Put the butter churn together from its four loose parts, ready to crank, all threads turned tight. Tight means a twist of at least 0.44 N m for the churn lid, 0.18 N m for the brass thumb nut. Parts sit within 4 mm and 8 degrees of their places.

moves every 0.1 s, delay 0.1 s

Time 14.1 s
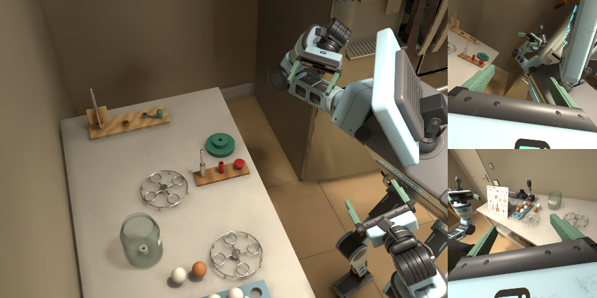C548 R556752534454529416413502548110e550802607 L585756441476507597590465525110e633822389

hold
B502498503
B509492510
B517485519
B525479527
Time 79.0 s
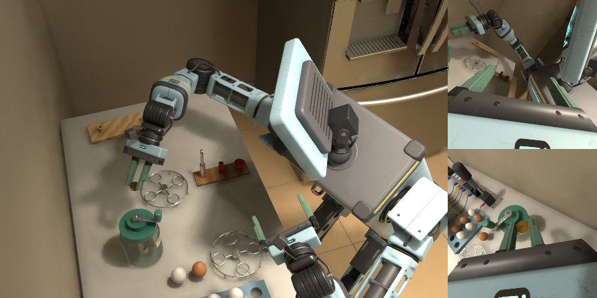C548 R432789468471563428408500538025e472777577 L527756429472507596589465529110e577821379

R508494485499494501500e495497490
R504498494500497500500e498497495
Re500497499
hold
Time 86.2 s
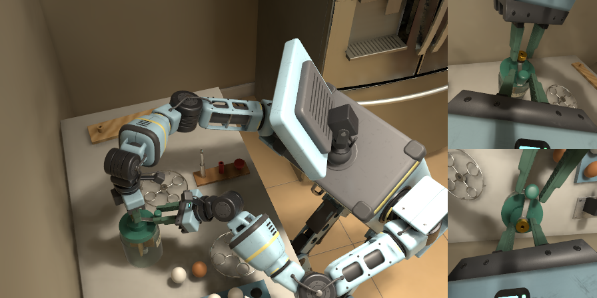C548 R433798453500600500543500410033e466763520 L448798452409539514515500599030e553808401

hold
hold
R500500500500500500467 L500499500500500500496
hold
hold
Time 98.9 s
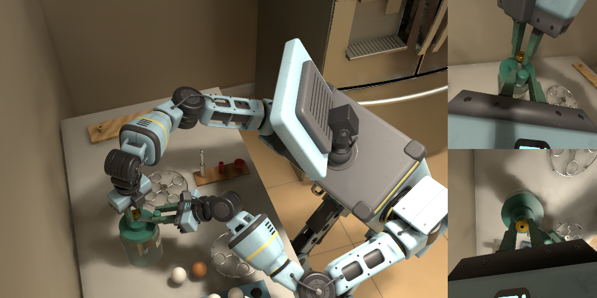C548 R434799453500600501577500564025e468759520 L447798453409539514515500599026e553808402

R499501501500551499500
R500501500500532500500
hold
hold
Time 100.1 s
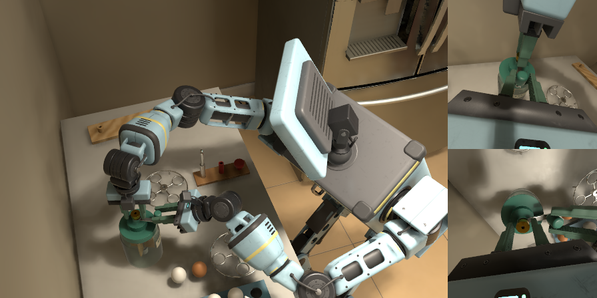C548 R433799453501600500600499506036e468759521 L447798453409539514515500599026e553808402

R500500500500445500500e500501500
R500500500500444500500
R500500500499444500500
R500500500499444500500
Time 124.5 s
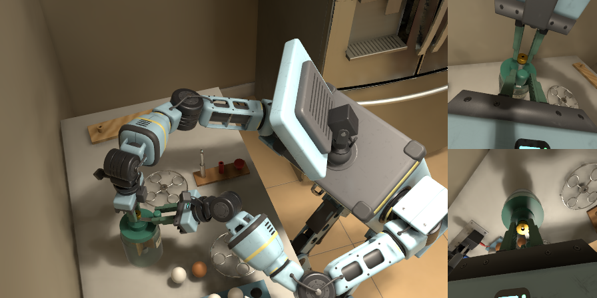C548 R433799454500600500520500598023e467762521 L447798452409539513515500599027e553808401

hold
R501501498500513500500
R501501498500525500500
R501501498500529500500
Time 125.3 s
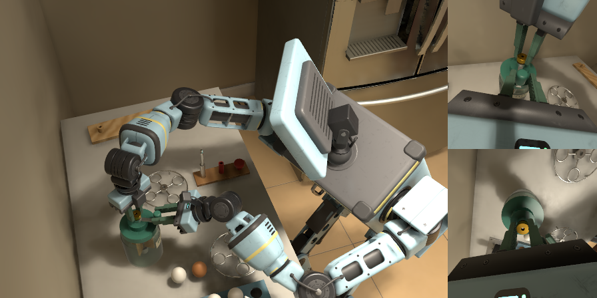C548 R433799454500600500562500578023e467761521 L447798452409539513514500599027e553808401

hold
R500500500500500500500 L500500500500500500500
hold
hold
hold
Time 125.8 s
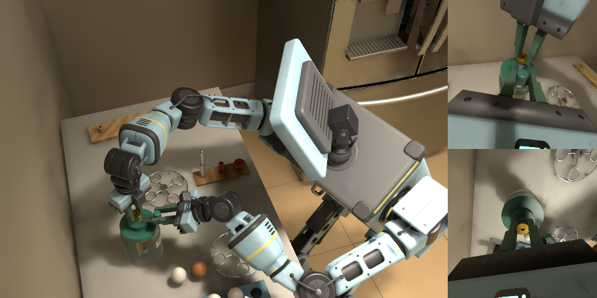C548 R433799454500600500563500578023e467761521 L447798452409539513514500599026e553808401

R500500500
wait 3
L500500500500500500503
hold
R500500500500500500510 L500500499500500500508
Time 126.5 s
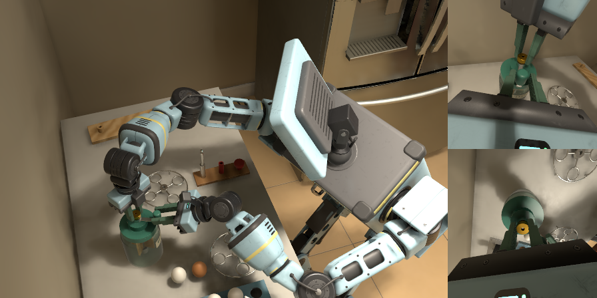C548 R433799454500600500563500578023e467761522 L447798452409539513514500599029e553808401

R501500499500500500509
R501500498500500500517 L500500500500500500510
R501496498 L501500501
R502490500500500500511 L502499502500501500505
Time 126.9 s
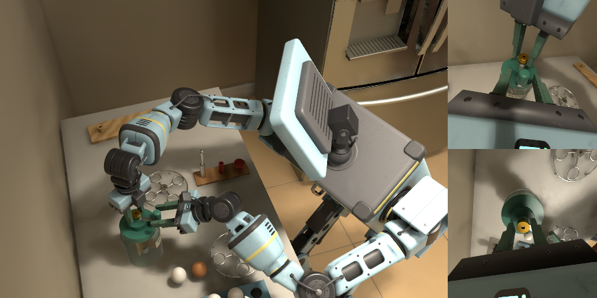C548 R434799454500600500563500578039e467761521 L447798452409539513514500599047e553808401

R504483503 L506498501
R507477505 L511495499
R512476509 L518492497
R518479514 L524488495
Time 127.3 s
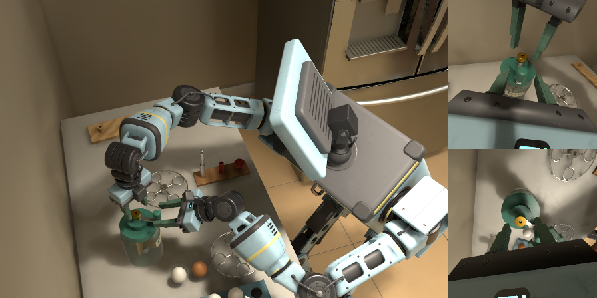C548 R435793455500600500563500578050e468758522 L449797452409539514515500599052e554808400

R524484519 L528483495
R529486521 L531479495
R530488522 L530479495
R528490520 L528480495
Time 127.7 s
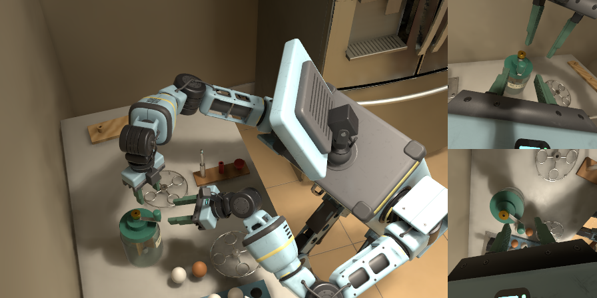C548 R447784463500600500563500578050e468754535 L463789450409539514515500599052e558806392

R522492516 L522484496
R514495511501500499500 L514489498
R507497506 L507495498
L502498499
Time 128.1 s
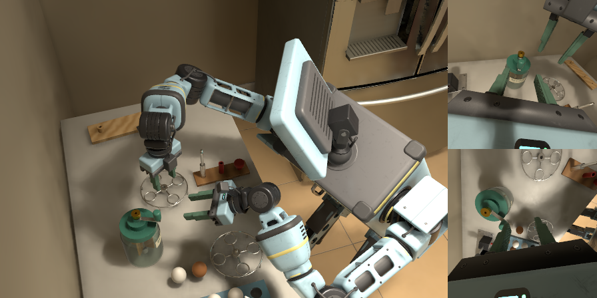C548 R455781469500600500563500578050e468754540 L471783449409539514515500599052e560804389

L500500500
hold
hold
hold
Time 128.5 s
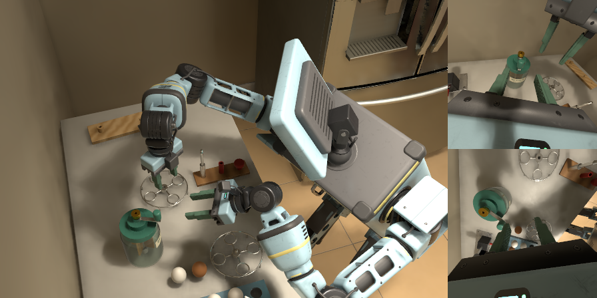C548 R455781470501600500563499578050e468754540 L472783449409539514515500599052e560804389

hold
hold
hold
hold
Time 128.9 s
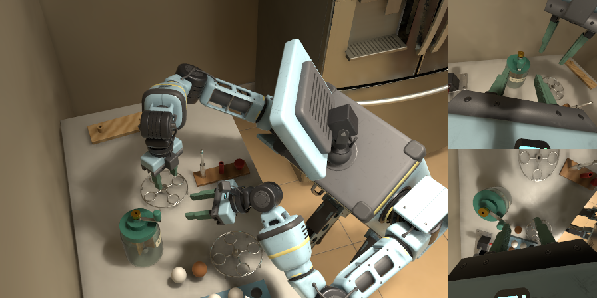C548 R455781470501600500563499578050e468754540 L472783449409539514515500599052e560804389

done
